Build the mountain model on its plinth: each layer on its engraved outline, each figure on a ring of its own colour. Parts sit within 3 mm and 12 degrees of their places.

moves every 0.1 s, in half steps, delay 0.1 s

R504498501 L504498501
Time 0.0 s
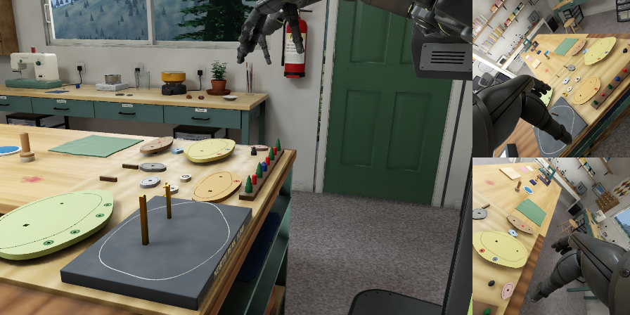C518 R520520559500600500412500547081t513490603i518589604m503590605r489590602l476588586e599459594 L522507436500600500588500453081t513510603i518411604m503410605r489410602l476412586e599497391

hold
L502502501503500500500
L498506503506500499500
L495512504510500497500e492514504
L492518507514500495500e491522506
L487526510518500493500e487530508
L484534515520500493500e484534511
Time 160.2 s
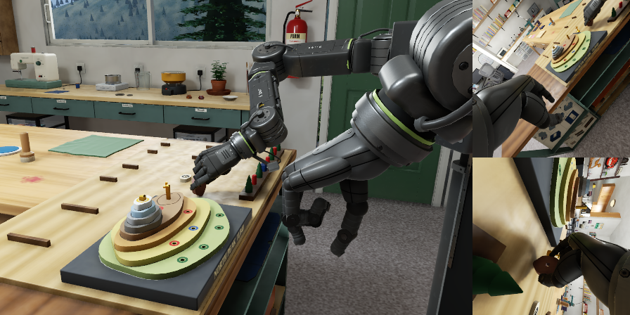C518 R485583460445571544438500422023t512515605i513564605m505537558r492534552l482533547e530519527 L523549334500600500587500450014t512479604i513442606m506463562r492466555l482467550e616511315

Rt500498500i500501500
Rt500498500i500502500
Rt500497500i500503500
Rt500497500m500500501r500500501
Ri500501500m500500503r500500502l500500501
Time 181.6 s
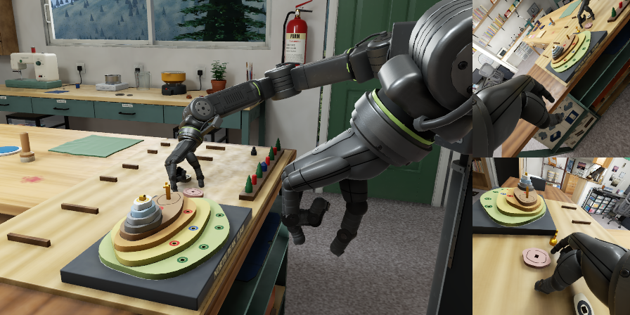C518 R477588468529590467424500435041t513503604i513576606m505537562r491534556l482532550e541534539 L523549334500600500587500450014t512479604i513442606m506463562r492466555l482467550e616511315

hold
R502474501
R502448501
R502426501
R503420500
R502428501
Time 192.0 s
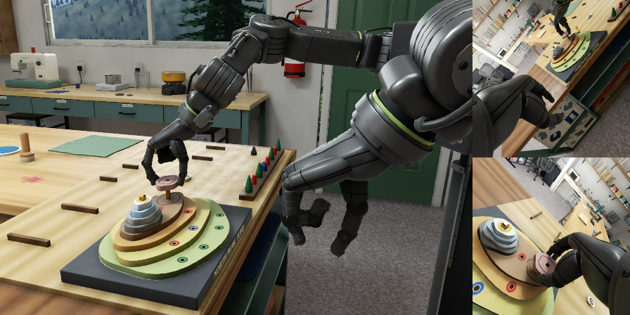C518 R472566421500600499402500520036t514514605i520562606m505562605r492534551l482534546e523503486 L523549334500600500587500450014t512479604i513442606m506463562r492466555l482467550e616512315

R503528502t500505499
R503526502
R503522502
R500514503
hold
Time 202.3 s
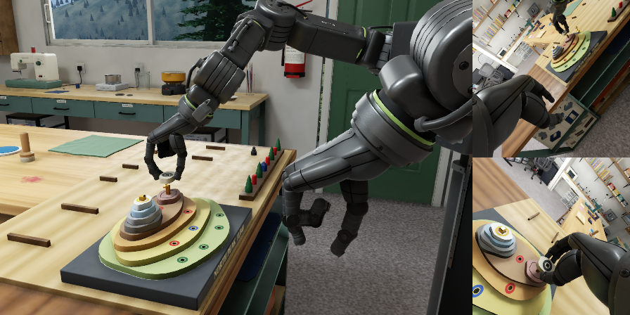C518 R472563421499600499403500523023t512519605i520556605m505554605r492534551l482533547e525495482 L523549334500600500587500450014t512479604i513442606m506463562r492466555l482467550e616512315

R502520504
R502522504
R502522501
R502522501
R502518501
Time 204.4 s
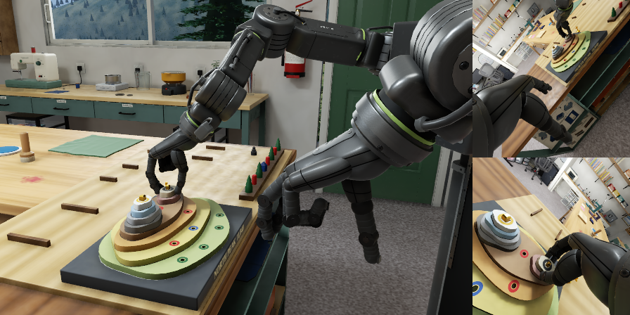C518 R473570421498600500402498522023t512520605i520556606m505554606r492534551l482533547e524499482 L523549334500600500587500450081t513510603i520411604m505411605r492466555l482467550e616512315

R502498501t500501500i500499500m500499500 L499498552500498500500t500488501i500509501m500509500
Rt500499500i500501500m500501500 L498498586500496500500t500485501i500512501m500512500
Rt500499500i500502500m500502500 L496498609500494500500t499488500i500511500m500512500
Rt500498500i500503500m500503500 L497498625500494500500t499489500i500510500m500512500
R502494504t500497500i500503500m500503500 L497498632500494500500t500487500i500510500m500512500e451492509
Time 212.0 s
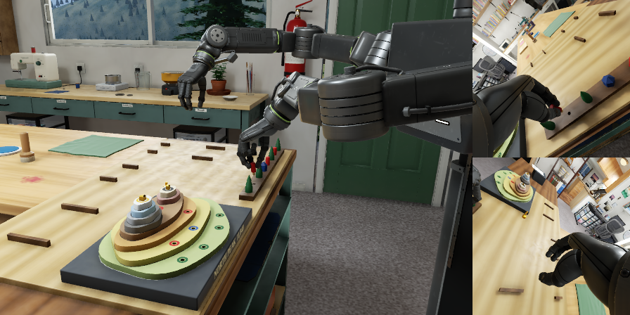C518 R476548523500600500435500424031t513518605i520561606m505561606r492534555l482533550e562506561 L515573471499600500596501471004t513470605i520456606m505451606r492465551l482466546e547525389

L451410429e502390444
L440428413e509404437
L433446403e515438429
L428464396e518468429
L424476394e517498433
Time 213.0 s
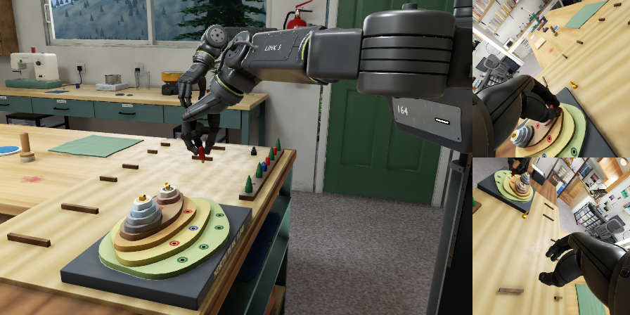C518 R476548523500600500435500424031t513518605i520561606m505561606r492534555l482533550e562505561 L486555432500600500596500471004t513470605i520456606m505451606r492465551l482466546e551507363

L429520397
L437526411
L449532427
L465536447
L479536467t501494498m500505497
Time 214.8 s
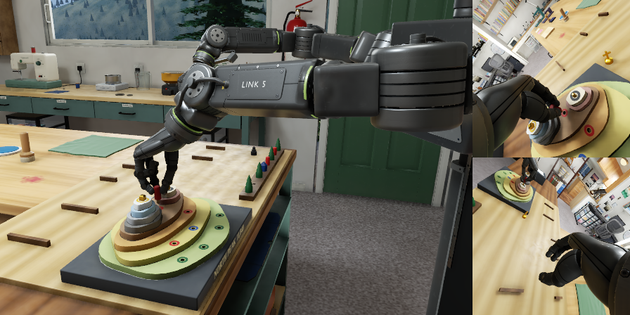C518 R476548523500600500435500424031t513518605i520561606m505561606r492534555l482533550e562506561 L470566410495600497596503471004t513470605i520456606m506452605r492465551l482466546e553515358

L506514499
L504514498
L503512500
L501508498
hold
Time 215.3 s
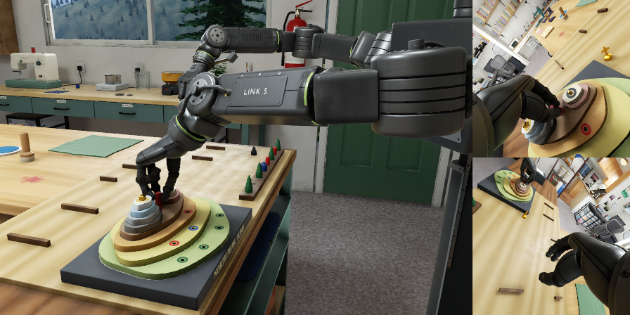C518 R476548523500600500435500424031t513518605i520561606m505561606r492534555l482533550e562506561 L471569410494600496596504471004t513470605i520456606m506452605r492465551l482466546e554516357

hold
hold
R512498497500498500500t500503500i500496500m500497500 L503502500t499494498i500501499
R523498492500494500500t500504499i500497499m500498499 L503506500t499495499m499503499
R538498489500492500500t500506499i500497499m500497499r500500498l500500498 Lt500498500i500501500m500501500
R550498487500490500500t500501500i500499500m500499500r500499500l500499500 L504504498t500501500i500499500m500499500
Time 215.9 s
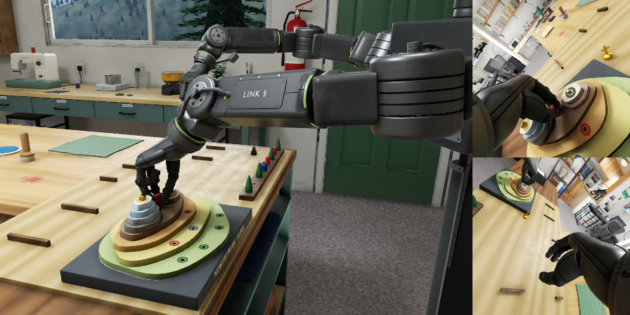C518 R478549523500600500436500423027t513520605i520558605m505559605r492534555l482533550e563506561 L470570410494600496596504471004t513470605i520456605m506452605r492465551l482466546e553517358

R562498484500486500500t500503500i500498500m500498500r500500499l500500499
R569498481500484500500r500500499l500500499 Lt500502500i500497500m500498500
R574500480500482500500t500501500i500499500m500499500r500500501l500500501 Lt500503500m500498500
R577502480500482500500t500499500i500501500 L504494498t500505499i499493500m500495499r500500501l500500501
R577504480498482499500 L505476496500502500500t500503500i500493500m500497500r500500502
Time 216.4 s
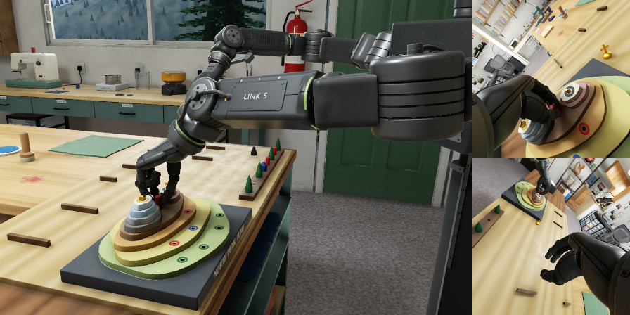C518 R490549520499600500444500417020t513523604i520556605m505557605r492534554l482533549e571510566 L470571410494600496596504471009t513473605i520453605m506449606r492465551l482466546e554517358

R578506478498484499500 L513456490t500501500
R578510478500484497500 L533442469500504500500t500499500r500500502l500500501e521466458
R578514478500482497500 L555438449501508498500m500501500l500500501e539460434
R576518479500482500500 L577446430502512497500r500500502l500500501
R574524480500482500500 L588456418502514497500l500500501
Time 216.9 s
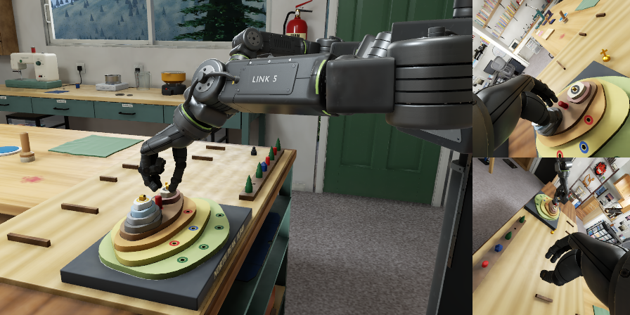C518 R506551516499600500454500411022t513522604i520557605m505557605r492534556l482533550e581515569 L475562406494600496595505469016t513475605i520446605m506446606r492465553l482466548e557512351

R570530483498484499500 L594466413501514496500l500500501
R568536483500486497500e538524503 L596474412502514494500r500501501
R559542484500486497500e533524502 L597478413502516494500
R552546487500488500500 L597478413502516494500l500501501
R543550489500490500500 L597478413502516494500
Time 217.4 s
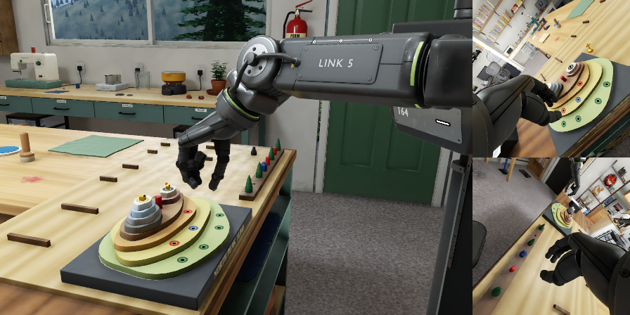C518 R520557512499600500465500406022t513522604i520557605m505557605r492534556l482533550e591520570 L494555388496600498591503459016t513475605i520446605m506447606r492466555l482466549e575509331

R534550491500492500500 L596478412502514494500
R525548493 L592480416502514494500e603494452
R516544495 L586482422501514496500
R510538497 L575484433502512497500
R506532499500498500500 L565486443502510497500
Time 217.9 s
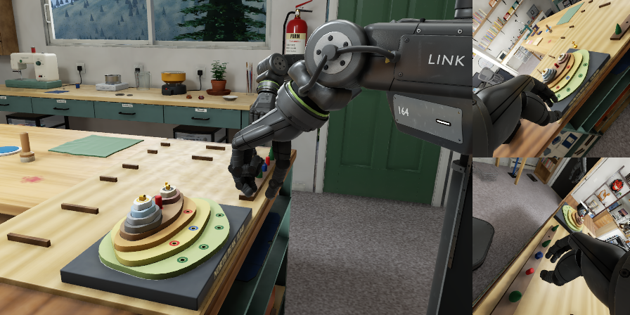C518 R527568510500600500470500405022t513522604i520557605m505557605r492534556l482533550e596522570 L514551370498600499586501450016t513475605i520446605m506447606r492466556l482467550e597509319

R504526501 L549488457502508497500
R502520501 L537492467
L522496481500504497500
hold
R503500500
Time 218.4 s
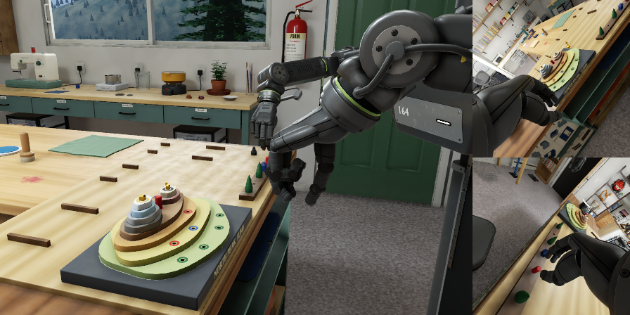C518 R528574510500600500471500404022t513522604i520557605m505557605r492534556l482533550e595522570 L524549361499600500584501445016t513475605i520446605m506447606r492466556l482467550e609510316

R503500500
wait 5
R502500501
hold
hold
hold
R502514501
R502530501501502498500
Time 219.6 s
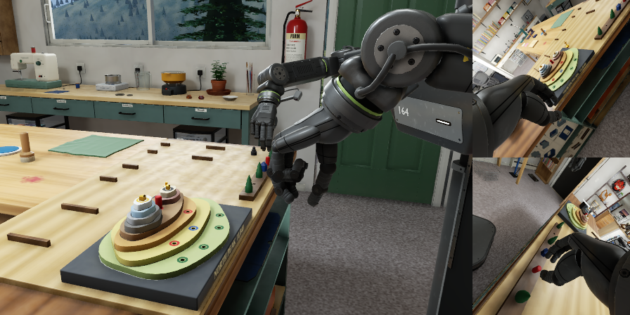C518 R528574510500600500471500404022t513522604i520557605m505557605r492534556l482533550e596522570 L524549361500600500583500445016t513475605i520446605m506447606r492466556l482467550e610510316

R503538500
R503534500
R503528500
R502524501
hold
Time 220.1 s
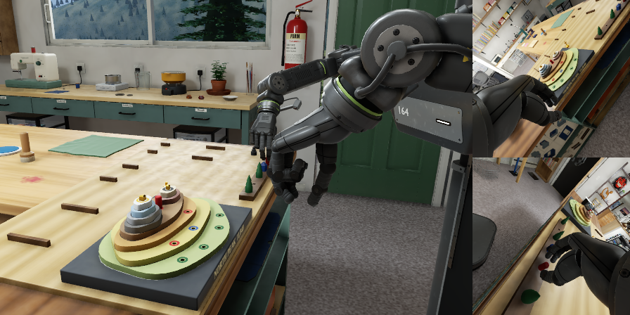C518 R528581510501600500470500405022t513522604i520557605m505557605r492534556l482533550e594521570 L524549361500600500583500445016t513475605i520446605m506447606r492466556l482467550e609510316

hold
hold
Rt500502500i500498500m500498500
Rt500504500i500496500m500495500
hold
Rt500504500i500496500m500495500
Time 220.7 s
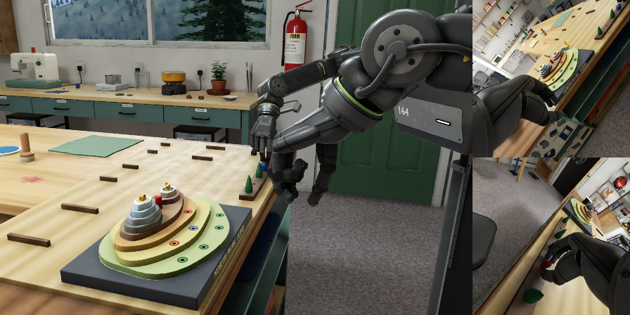C518 R528583510500600500470500405018t513524604i520555605m505554605r492534556l482533550e593521570 L524549361500600500583500445016t513475605i520446605m506447606r492466556l482467550e610510316

Rt500504500i500496500m500495500
Ri500496500m500495500
Rt500504500i500496500m500495500
Rt500504500i500496500m500495500
Rt500499500i500495500m500495500
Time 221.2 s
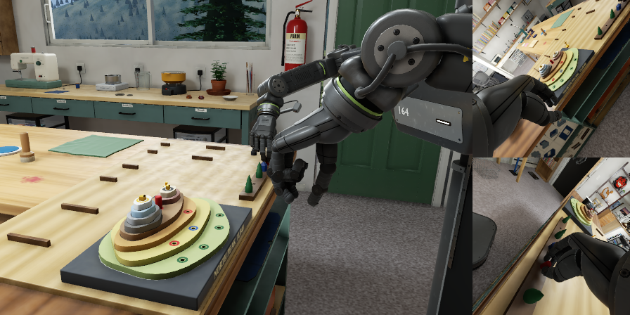C518 R528583510500600500470500405007t513529604i520549605m505547605r492534556l482533550e593521570 L524549361500600500583500445016t513475605i520446605m506447606r492466556l482467550e610510316

Rt500503499i499499499m500499499
Rt500505498i499499499m500499498r500500498l500500498
Rm500500499
Rr500500497
Rt500504499l500501498
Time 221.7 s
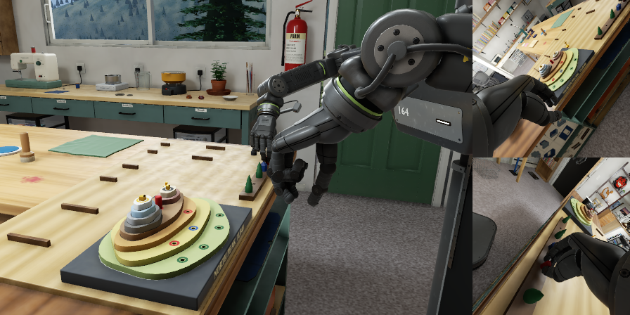C518 R528583510500600500470500405006t513530604i520549605m505547605r492534554l482533549e593521570 L524549361500600500583500445016t513475605i520446605m506447606r492466556l482467550e610510316

Rt500503499r500500498
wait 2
R501486498r499501499l500500499
R501472498
R497452490500498500500
R491438476500496500500
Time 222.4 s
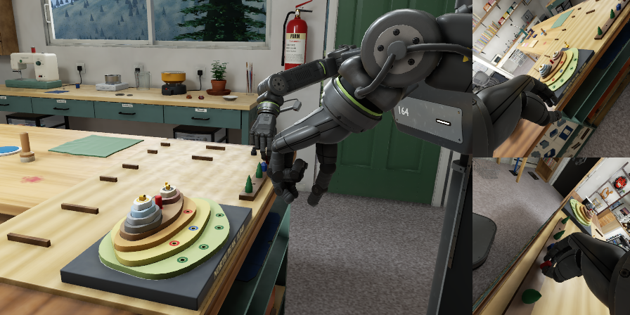C518 R528581510500600500470500405006t513529604i520549605m505547605r491534551l482534546e594521570 L524549361500600500583500445016t513475605i520446605m506447606r492466556l482467550e610510316

R476434445500492500500
R463438415500486500500
R451452391500484500500
R446464378499482502500
R445478372497482500500
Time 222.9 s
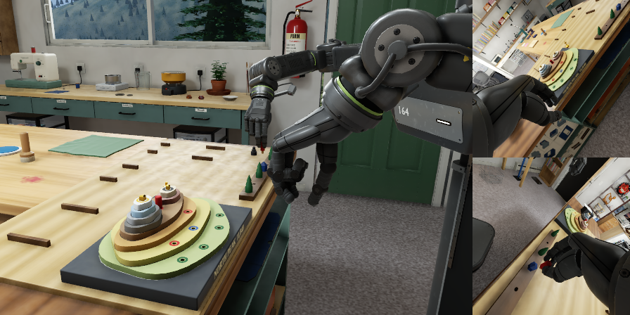C518 R522569498500600501477501403006t513529604i520549605m505547605r491534551l482534546e580515568 L524549361500600500583500445016t513475605i520446605m506447606r492466556l482467550e609510316

R445486372497480500500e357448424
R444492371499480502500
R443496373499480502500
R444498371499482502500
R444500371499482502500
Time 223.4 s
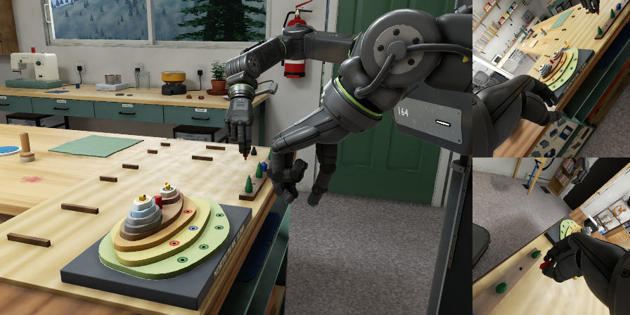C518 R509565470501600501492501400006t513530604i520549605m505547605r491534551l482534546e550505552 L524549361500600500583500445016t513475605i520446605m506447606r492466556l482467550e610510316

R444500371498482503500e406494378
R444500371498480503500e419500375
R442500370498480503500
R443502373499480502500
R443502375499482502500
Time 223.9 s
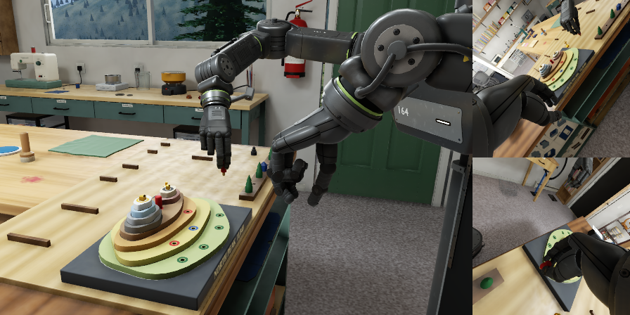C518 R497565442501600501506501400006t513530604i520549605m505547605r491534551l482534546e530504526 L524549361500600500583500445016t513475605i520446605m506447606r492466556l482467550e610509316

R447504381499484502500
R453506395498486503500
R463508413498488503500e487524383
R471510436498490503500e495524406
R479510457e499516427
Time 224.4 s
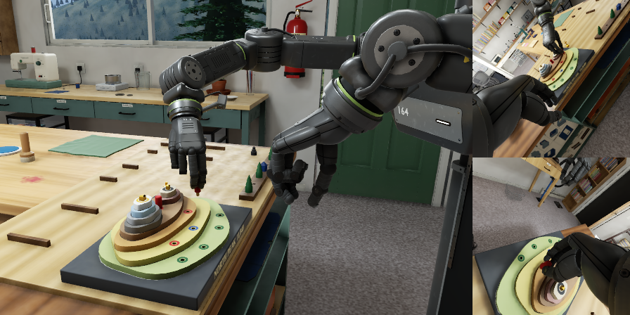C518 R486566418501600501519501402006t513530604i520549605m505547605r491534551l482534546e522510498 L524549361500600500583500445016t513475605i520446605m506447606r492466556l482467550e610509316

R487508478499496502500e501514458
Re501508478
hold
hold
hold
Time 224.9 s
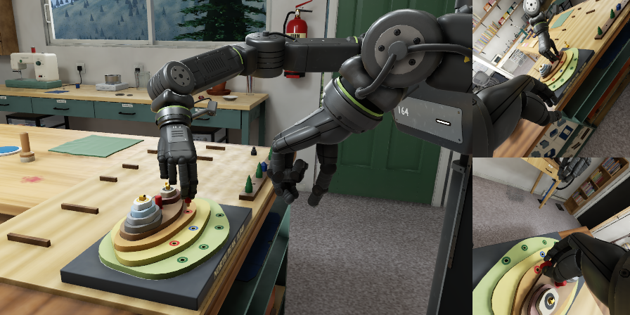C518 R483568412501600500522500402006t513530604i520549605m505547605r491534551l482534546e523512489 L524549361500600500583500445016t513475605i520446605m506447606r492466556l482467550e610509316

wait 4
R502498504
R501498506
hold
R502498504
hold
hold
R502500504496500502500
R502502504493500502500m500498498
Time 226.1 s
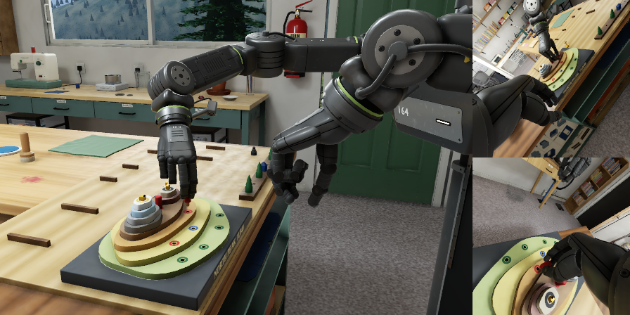C518 R482568412500600500522500402006t513530604i520549605m505547605r491534551l482534546e522512489 L524549361500600500583500445016t513475605i520446605m506447606r492466556l482467550e610509315

R501506506
R502510504494500501500
R502512504
R503512502
R503512502
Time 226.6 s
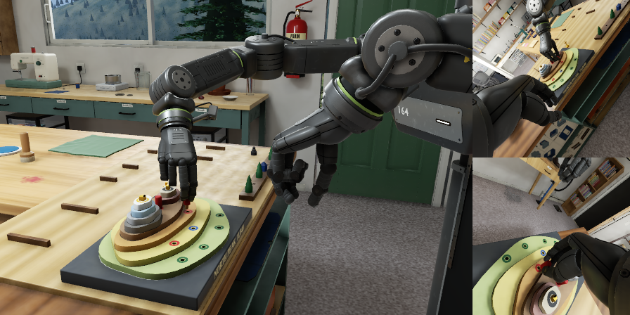C518 R482570412499600497522497402006t513529604i520549605m506546604r491534551l482534546e522514491 L524549361500600500583500445016t513475605i520446605m506447606r492466556l482467550e610509315

R503510502
R502506501
hold
hold
hold
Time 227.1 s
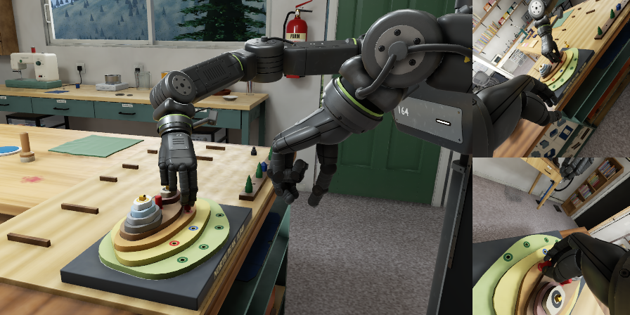C518 R482572412499600496522496402006t513529604i520549605m506546604r491534551l482534546e522515491 L524549361500600500583500445016t513475605i520446605m506447606r492466556l482467550e610509315

R502502504 L502498501
R502506504t500502500m500499500 L501498498
R502506504t500501500i500499500 L502498494
R503504502t500499500i500501500m500501500 L500498493
Rt500499500i500502500 L500498490500498500500
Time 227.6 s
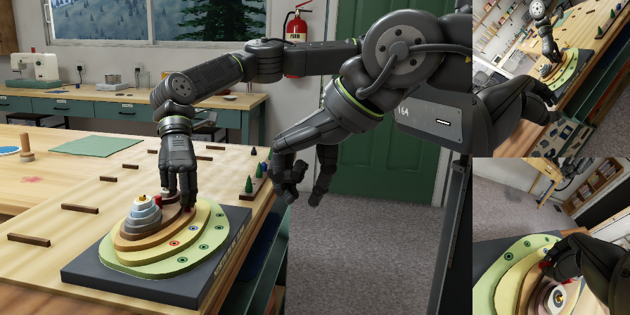C518 R482573412499600496522496402006t513529604i520549605m506547605r491534551l482534546e522516491 L524549360500600500583500445016t513475605i520446605m506447606r492466556l482467550e610510315

Rt500498500i500502500m500502500 L500498490
Rt500498500i500502500m500503500 L501498488
R502496501i500502500m500503500 L500498487
R500480503m500504500r500500502l500500501 L501498486
R502464504t500498500i500502500m500504501l501499502 L500498483
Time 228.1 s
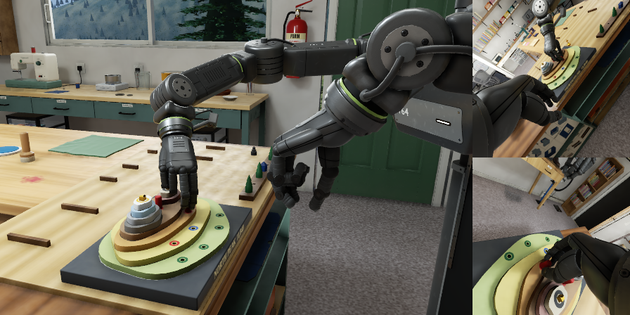C518 R482573412499600496522497402012t513527604i520552605m506549604r491534551l482534546e522516491 L524549357500600500584500445016t513475605i520446605m506447606r492466556l482467550e611510315

R504456511t500496500i500504500m500506501l501499503 L500498483500498500500
R510458523500502500500r500500502 L500498480
R523468550500506500500t500497500 L500498480
R535476581501510498500r500500502l500500501e508468596 L500498480
R546482606501512498500l500500501e519462622 L499498482
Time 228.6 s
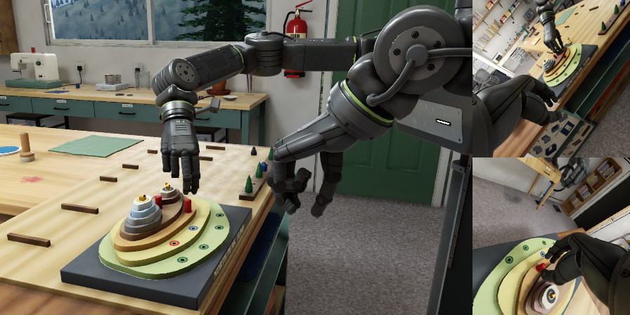C518 R484566415499600496521497402021t512523604i520556605m506556605r491534554l482533549e522512497 L523549353500600500584500446016t513475605i520446605m506447606r492466556l482467550e612510315

R553486619501514498500 L499498482499498502500
R557492625501514498500 L500498480
R559496626501514498500 L500498480
R557498627501516498500 L500498483
R556498626501516498500e571494620 L499498484
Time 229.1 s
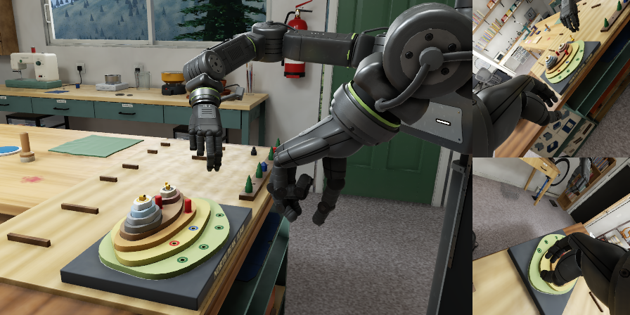C518 R494563439498600497511497401022t512522604i520556605m506556605r491534555l482533550e529505525 L523549348500600500585500447016t513475605i520446605m506447606r492466556l482467550e613510315

R556500626502514497500e576496609 L499498484
R556500626502514497500e587504607 L500498483500498500500
R556500626502514497500e593512599 L501498486
R556500626501514498500 L501498486
R557500627501516498500 L501500486
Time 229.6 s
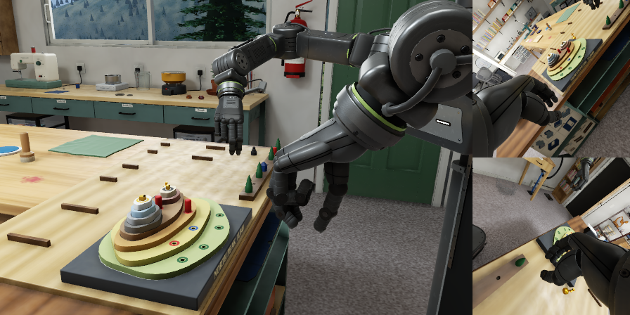C518 R506563466498600498499498400022t512522604i520556605m506556605r491534555l482533550e547505550 L522548344500600501585501447016t513475605i520446605m506447606r492466556l482467550e614511315

R556500626501516498500 L501500486
R557500625502516497500 L500500487
R557500625502514497500 L501498488
R556502626502514497500 L500498490
R556504626501514498500e629546528 L500498490
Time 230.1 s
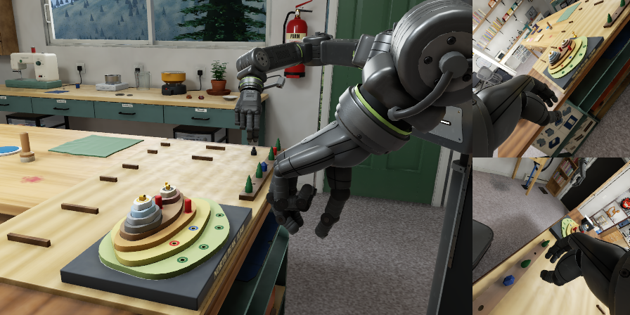C518 R517563493499600498487498401022t512522604i520556605m506556605r491534555l482533550e573512566 L522549341500600500585500447016t513475605i520446605m506447606r492466556l482467550e614511315

R556508626502514497500e626546519 L500500490498498499500
R555512623502514497500e618542508 L502500491
R553518619504514498500 L502500491
R551524613503514500500e594512495 L500498493
R544532595503512500500 L500498493
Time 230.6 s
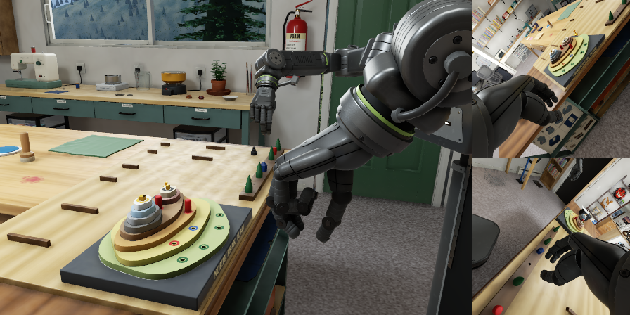C518 R529565520499600499477499403022t512522604i520556605m506556605r491534555l482533550e600522570 L522549339500600500585500448016t513475605i520446605m506447606r492466556l482467550e614511315

R536538576501510498500 L502498494
R522540551 L501500496
R513536530 L501500496
R508524513
hold
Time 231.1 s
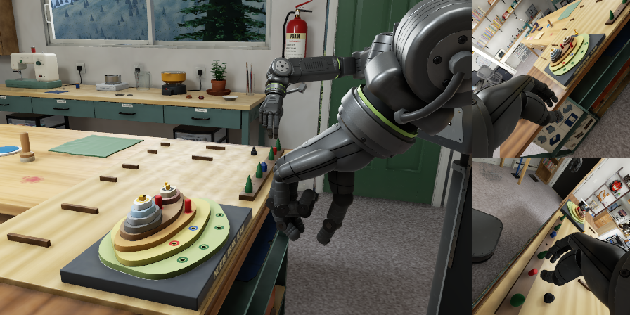C518 R535572534499600499471499404022t512522604i520556605m506556605r491534555l482533550e612523569 L522549338500600500585500448016t513475605i520446605m506447606r492466556l482467550e613511315

R503502502
hold
hold
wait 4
R502500497
L503500502
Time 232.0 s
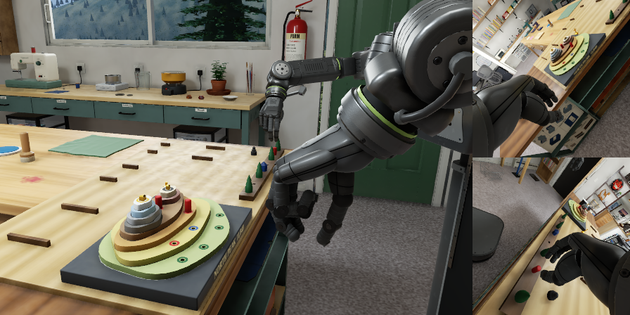C518 R535574535499600500471500404022t512522604i520556605m506556605r491534555l482533550e612522569 L522549338500600500585500448016t513475605i520446605m506447606r492466556l482467550e614511315

hold
hold
hold
R503514500
R503530500503502500500
R503538500
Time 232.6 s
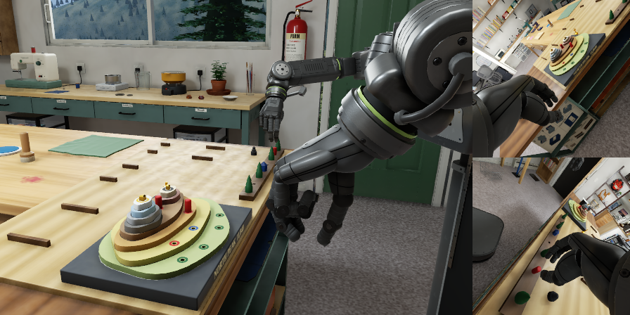C518 R535575535500600500471500404022t512522604i520556605m506556605r491534555l482533550e612522569 L522549338500600500585500448016t513475605i520446605m506447606r492466556l482467550e614511315

R503536500
R503530500500500500500
R503524500
R502514501
R502506501
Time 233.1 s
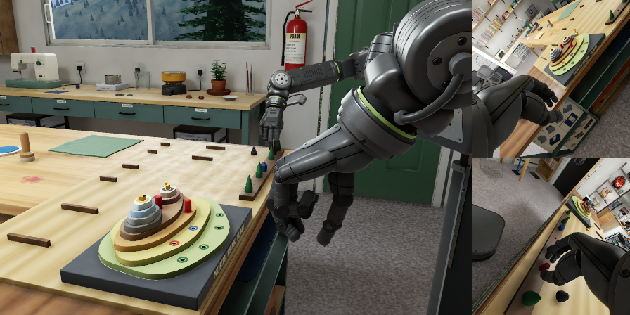C518 R536582535500600501470501405022t512522604i520556605m506556605r491534555l482533550e611522570 L522549338500600500585500448016t513475605i520446605m506447606r492466556l482467550e614511315

hold
Rt500502500i500497500m500497500
Rt500504500i500495500m500495500
Rt500504500i500495500m500495500
Rt500504500i500495500m500494500
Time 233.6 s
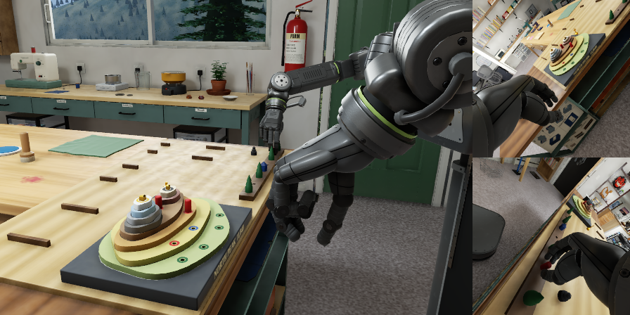C518 R536583535500600501470501405016t512524604i520553605m506553605r491534555l482533550e611522570 L522549338500600500585500448016t513475605i520446605m506447606r492466556l482467550e614511315

Rt500504500i500495500m500494500
Ri500495500m500494500
Rt500504500i500494500m500494500
Rt500499500i500494500
Rt500504499i499498499m499498499
